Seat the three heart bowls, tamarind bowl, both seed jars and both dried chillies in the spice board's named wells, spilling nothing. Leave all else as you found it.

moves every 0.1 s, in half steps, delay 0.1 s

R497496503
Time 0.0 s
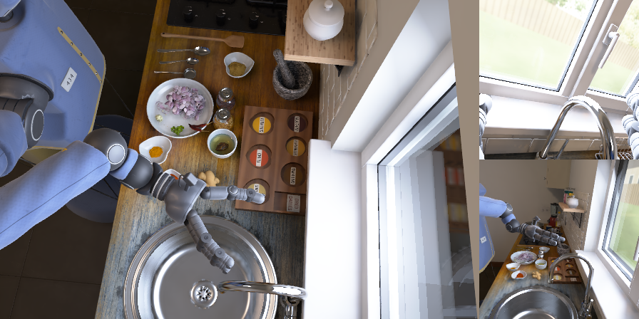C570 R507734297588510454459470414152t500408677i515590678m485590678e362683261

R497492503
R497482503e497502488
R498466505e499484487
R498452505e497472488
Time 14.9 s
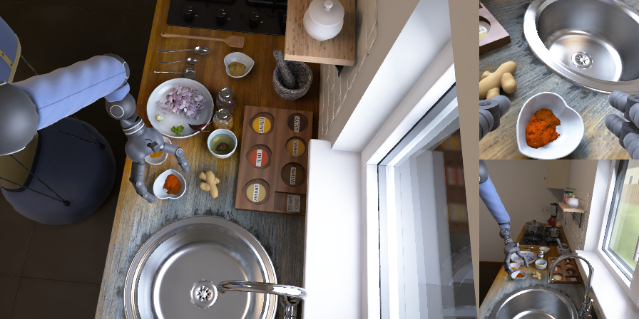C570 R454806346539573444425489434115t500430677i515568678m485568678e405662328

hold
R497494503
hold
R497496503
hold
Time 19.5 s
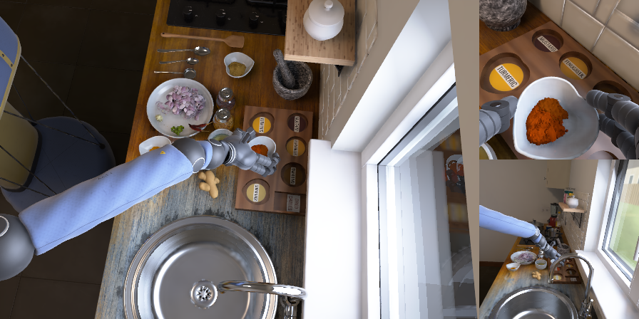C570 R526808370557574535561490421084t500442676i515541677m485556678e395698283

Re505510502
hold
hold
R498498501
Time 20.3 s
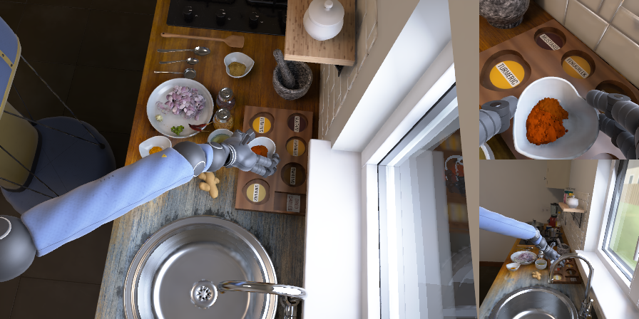C570 R526809371557574536562490422084t500442676i515541677m485556678e395700282

R500512504
R500516504500498500500
R499520503
R499518503t500507500m500489500
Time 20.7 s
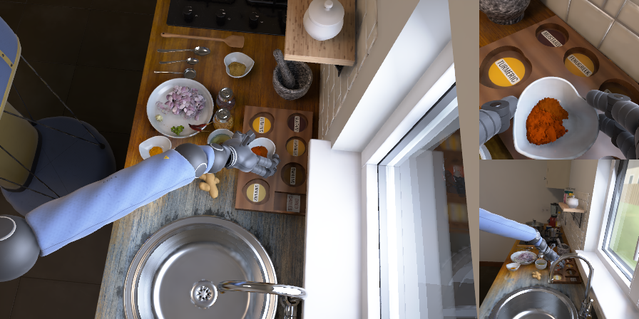C570 R526812371557574537563490423084t500442676i515541677m485556678e396701283

R499512503t500502500m500496500
R497506503t500499500i500501500m500501500
R496502502t500498500i500503500m500502500
Rt500497500i500504500m500503500
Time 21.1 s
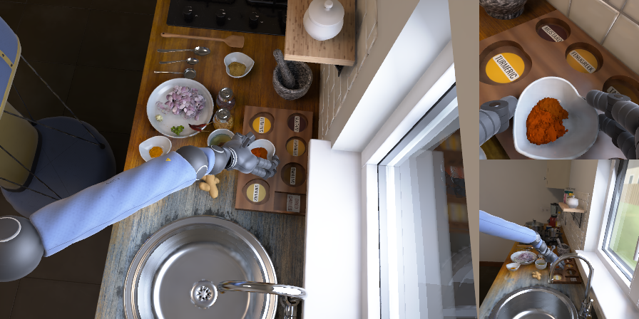C570 R526815371557574537563490423086t500441676i515541677m485557678e397704283

R498496501t500496500i500505500m500504500
R498494501t500489500i500519501m500510500
Rt500492500i500520501m500507500
Rt500497500m500503500
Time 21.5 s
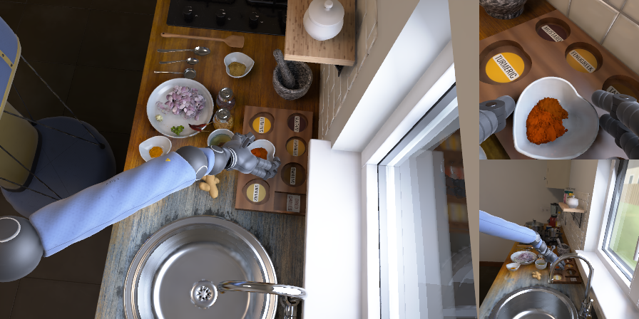C570 R526815371557574537563490423102t500433677i515552678m485564678e397704283

Rt500503500
hold
R499494503
R497486503i500501500
R496474502t500499500i500502500m500501500
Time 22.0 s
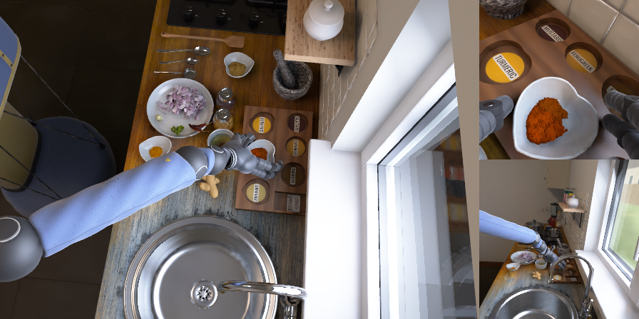C570 R526815371557574537563490423108t500434677i515564678m485565678e397704283

R488454503t500499500
R477438504499500498500i500501500
R454440505499502498500
R432454504e460472470
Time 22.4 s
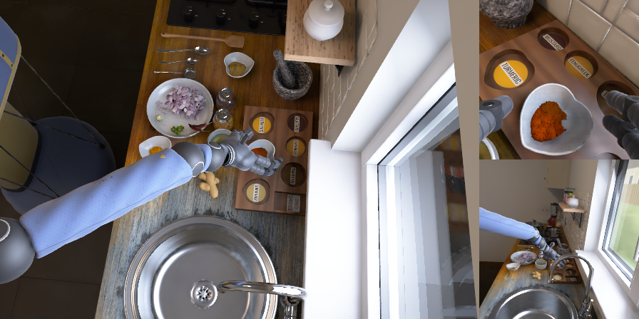C570 R525809371557573537563490423109t500433677i515565678m485565678e394699281

R406472505502504499500e451480459
R385484508501506497500e442490449
R372492507501506497500e438498445
R367494507502506499500e436502446
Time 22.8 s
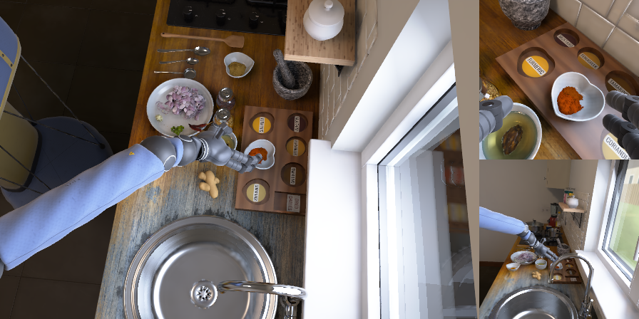C570 R505800372560572535560489421109t500433677i515565678m485565678e383694272

R367496507502506499500e438506449
R365498508500506500500e436536441
R368494509501506497500
R369496506501506497500
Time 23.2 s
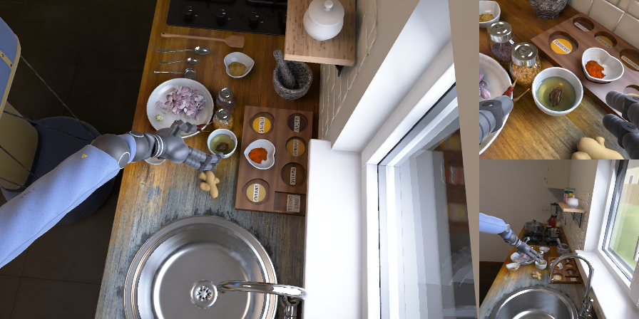C570 R478800373563571533556488418109t500433677i515565678m485565678e369696261

R377498509502504499500e446532458
R388502509500504500500e454544461
R410518505e464544468
R432532504500502500500e474540477
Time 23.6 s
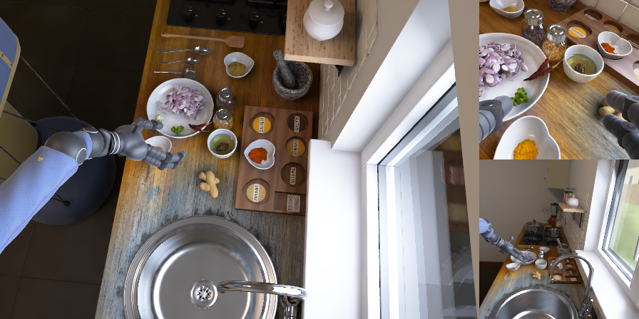C570 R452799374565569531552488415110t500433677i515565678m485565678e358703252

R457532506e484528485
R476522504
R490512502
R495504502
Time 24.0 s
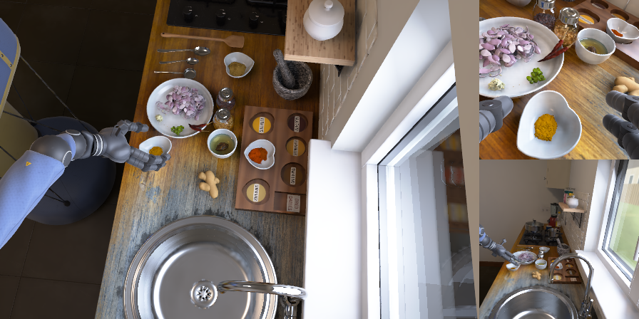C570 R442806375566569530551488415110t500433677i515565678m485565678e356708250

hold
hold
R500502504
R500510504
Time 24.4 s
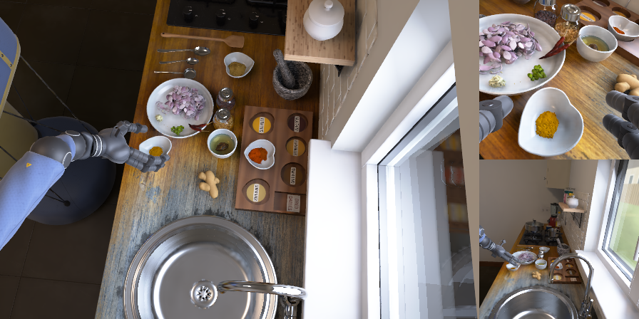C570 R441807375566569530551488415110t500433677i515565678m485565678e356709249

R500522504
R500532504501500502500
R500538504
R500534504t500505500i500497500m500496500
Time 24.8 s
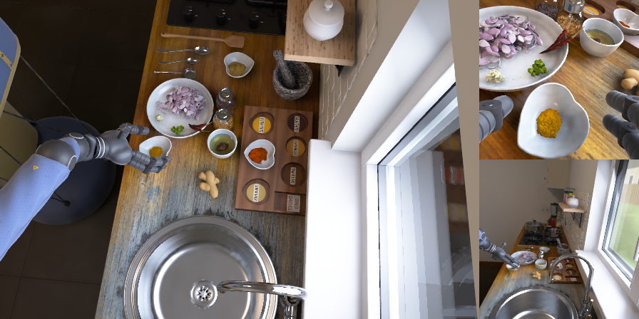C570 R442812375565570530551489415110t500433677i515565678m485565678e358712250

R497524503t500513500i500489500m500488500
R496514502t500512500i500489500
R496506502i500489500m500488500
Rt500496500i500488500m500495500
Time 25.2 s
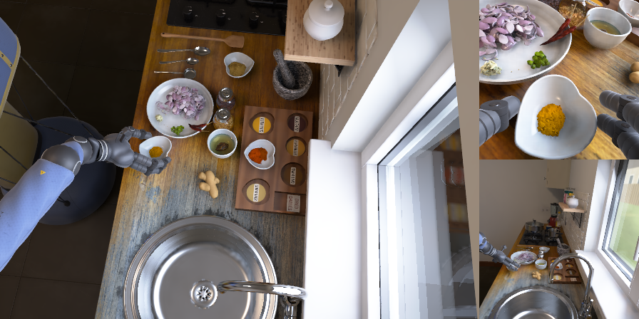C570 R442818375565570530551489415090t500443677i515556678m485556678e359716250

Rt500492500i500488500m500501500
Rt500496500i500500499m500499500
Rt500506500i500498500m500493500
Rt500513500i500497500m500489500
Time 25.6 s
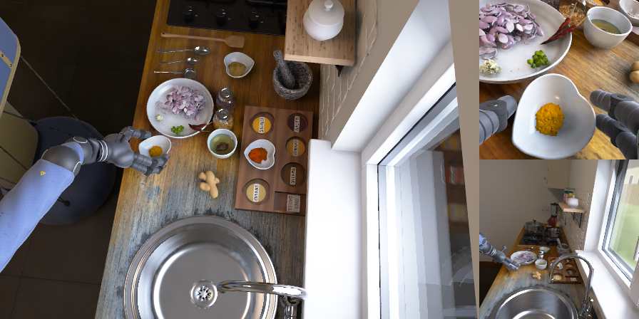C570 R442818375565570530551489415091t500438677i515547678m485555678e359717249

Rt500504500i500496500m500499500
Ri500499500m500499500
Rt500504500i500499500m500495500
Rt500508500i500496500m500491500
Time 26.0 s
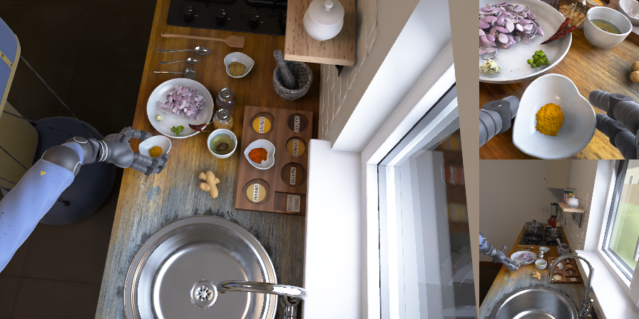C570 R442818375565570530551489415084t500443677i515545678m485553678e359717249

Rt500511499i500494499m500490499
hold
Rt500511499i500495499m500487499
Ri500496500m500485499
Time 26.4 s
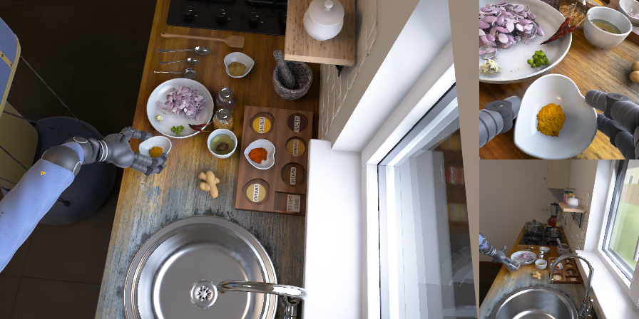C570 R442818375565570530551489415079t500445676i515539677m485554678e359717249

hold
hold
R499486503e492492497
R499474503e490482498
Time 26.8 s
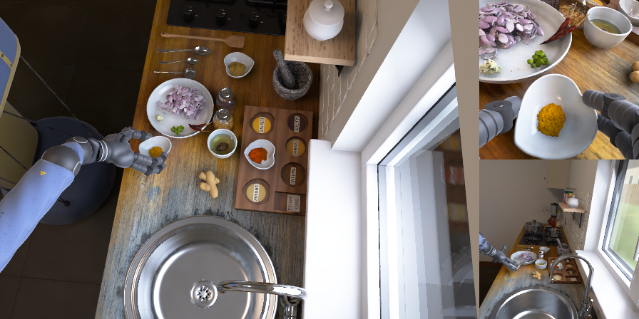C570 R442818375565570530551489415077t500446676i515536677m485554678e359717249

R504452505e488468499
R511436506e489464500
R530428513500498500500e500456509
R552434518500496500500e512456517
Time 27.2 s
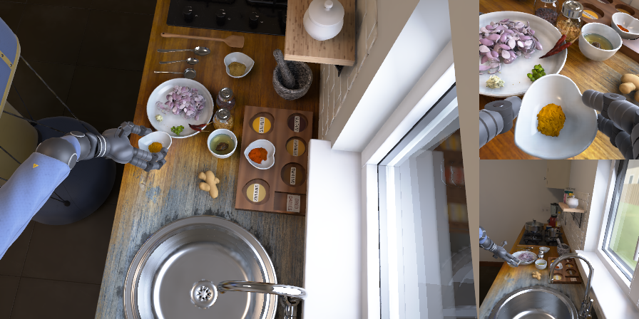C570 R444807376565569531552489415077t500446676i515536677m485554678e358710250

R580446526498494501500
R599464530498494501500
R612476535499492498500e557490540
R615482536499492498500e558492542
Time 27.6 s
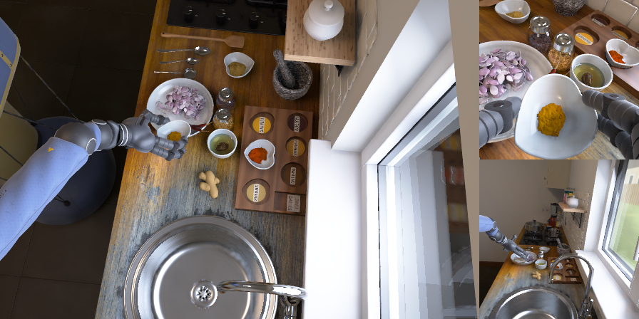C570 R462798381563570533556489418077t500446676i515536677m485554678e366702257

R617482535499492498500e560494545
R619482536502492499500e562498549
R619482536502492499500e559500548
R620484538501492497500e565506556
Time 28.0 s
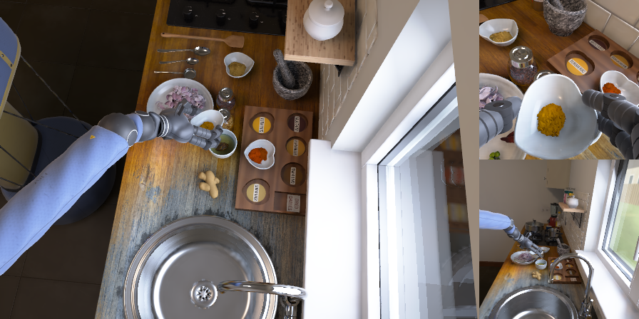C570 R487795388561570537561490421077t500446676i515536677m485554678e379699267

R618492537499492498500e567512560
R615504536499492498500e564518559
R607526533501494497500e564530559
R594546528
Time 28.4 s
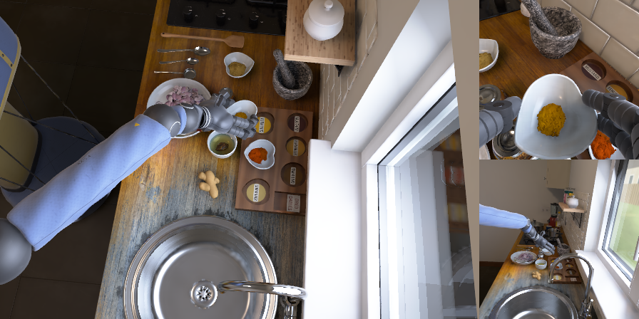C570 R512795396558570541566489425077t500446676i515536677m485554678e393699281

R569556522501498497500
R547554516
R526540508
R513526505
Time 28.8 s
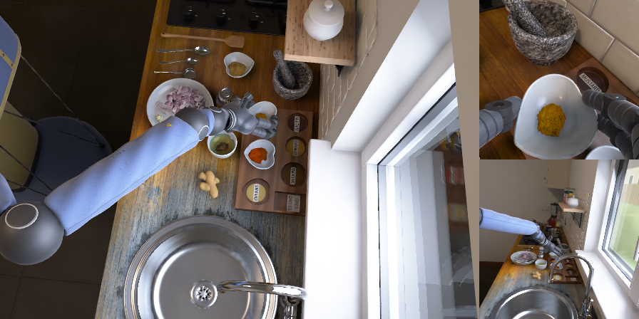C570 R527806400558570542567490426077t500446676i515536677m485554678e404707290

R505510502
R499502503
hold
hold
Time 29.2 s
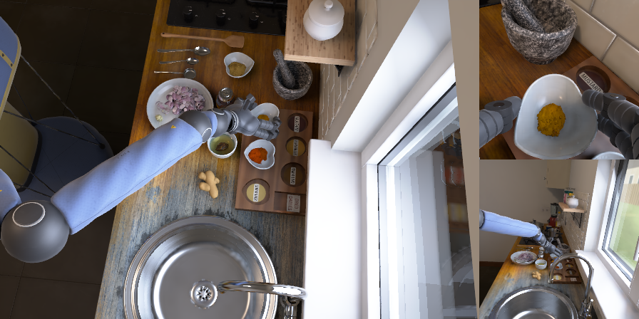C570 R528809400558569542566489426077t500446676i515536677m485554678e405709292

hold
hold
R497500503
R497506503
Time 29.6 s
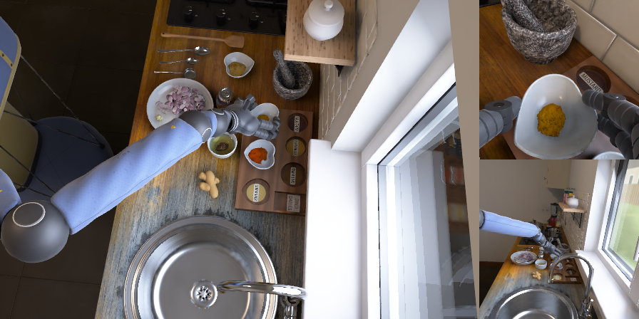C570 R528809400558569542566489426077t500446676i515536677m485554678e405710292

R496512502
R496516502
R496518502
R499520503t500507500m500489499
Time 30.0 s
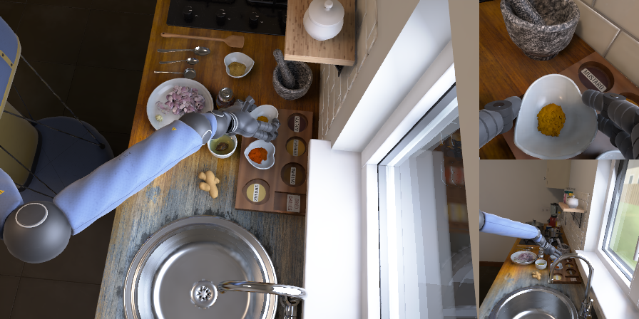C570 R528812400558569542566489426077t500446676i515536677m485554678e406711292

R499514503t500502500m500496500
R498508501t500499500i500501500m500501500
R498500501t500498500i500503500m500502500
Rt500497500i500504500m500503500
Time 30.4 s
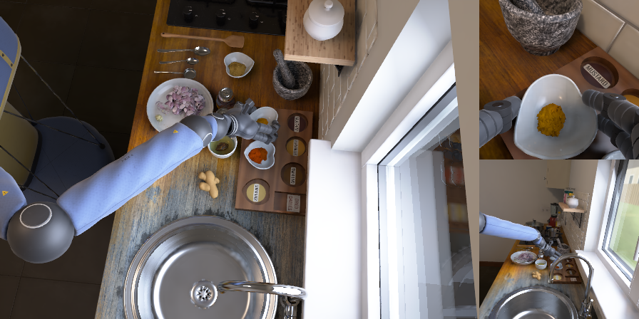C570 R528815400558569542566489426079t500444676i515536677m485555678e406713292

Rt500496500i500505500m500504500
R497494503t500489500i500520501m500512500
Rt500492500i500522501m500509500
Rt500497500m500504500
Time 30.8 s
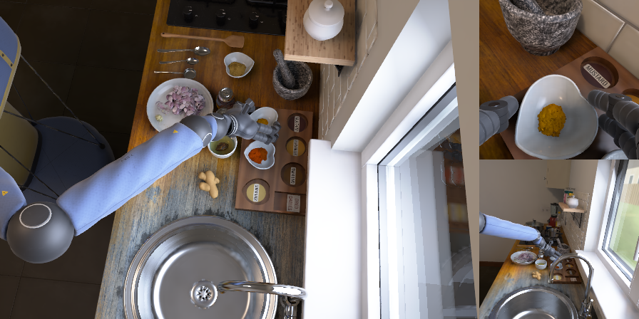C570 R528815400558569542566489426095t500437676i515548678m485563678e406713292

Rm500497500
hold
R498496501
R498488501498500501500
R497478503497500503500t500497500i500505500m500503500
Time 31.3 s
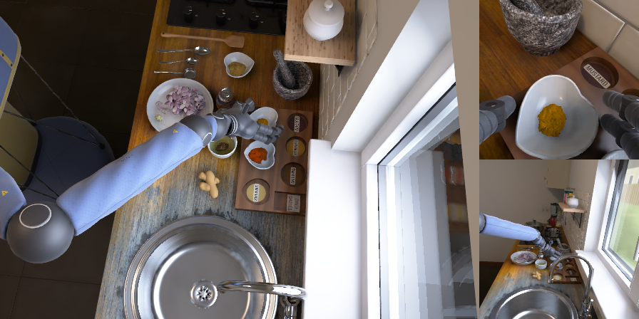C570 R528815400558569542566489426102t500437676i515561678m485562678e406713292

R496460511496498506500t500494500i500507500m500506500
R494450520494498507500m500505500
R487448539492496510500
R478458558488494517500t500499500
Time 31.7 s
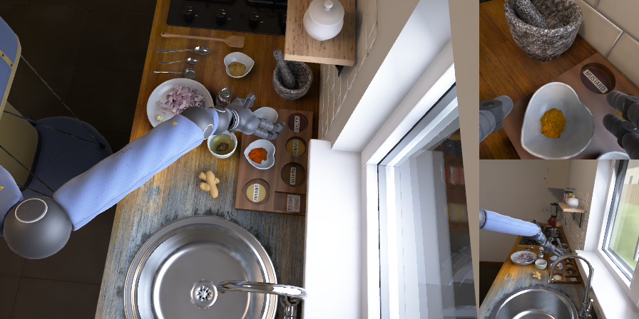C570 R527808402556572541567490427112t500432676i515566678m485566678e407708294

R472466579483492521500e536440589
R466474594481492522500
R461474608480492524500
R458474611478492525500
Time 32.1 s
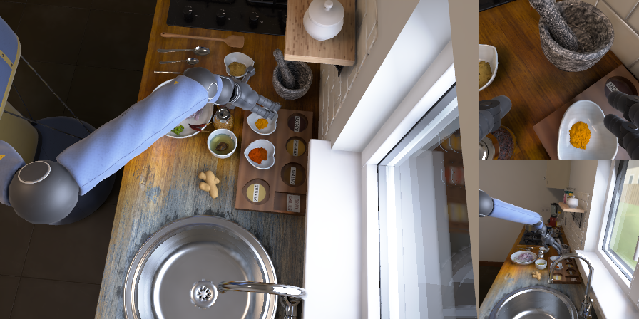C570 R522802417543583536573492432113t500431676i515567678m485567678e413696311

R458476611478492525500
R460486606478492525500
R465504597480492524500
R469524582483492521500
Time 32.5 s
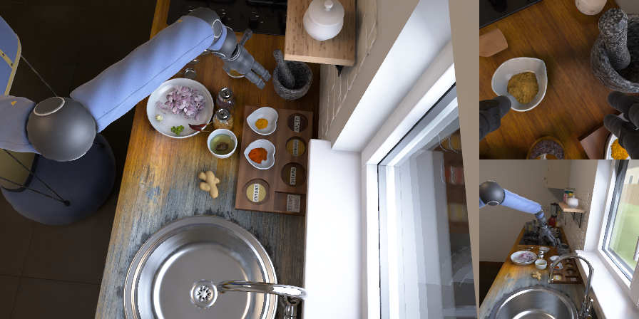C570 R513798439526593525578496437113t500431676i515567678m485567678e421687339

R478536563486494517500
R483538545488496512500
R489530529493496508500
R492518517495498504500
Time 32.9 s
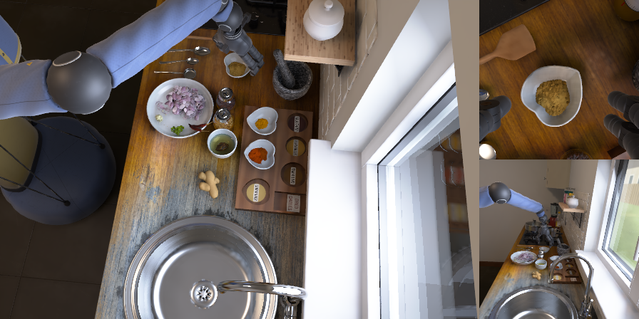C570 R508805453512598516581500441113t500431676i515567678m485567678e425688361

R494508507
hold
hold
hold
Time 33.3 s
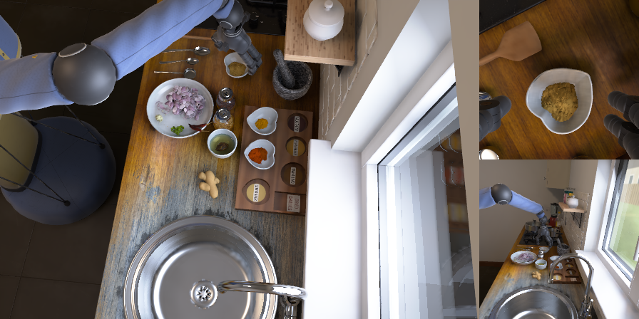C570 R507808455510599514581500442113t500431676i515567678m485567678e426690366

R501504502
R502510504
R502520505
R501530508
R501534506499498498500
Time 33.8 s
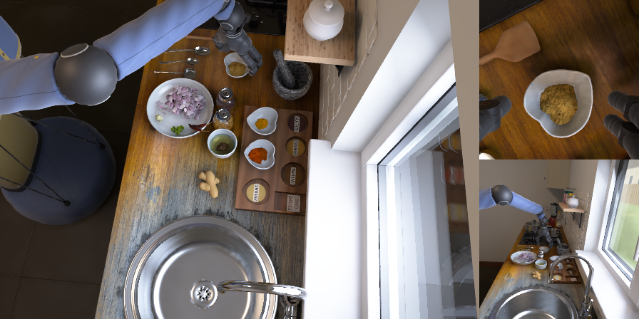C570 R508810455510598514581500442113t500431676i515567678m485567678e427692366

R500532504t500505500i500497500m500497500
R497522503t500513500i500489500m500489500
R496516502500500500500
Ri500489500m500489500
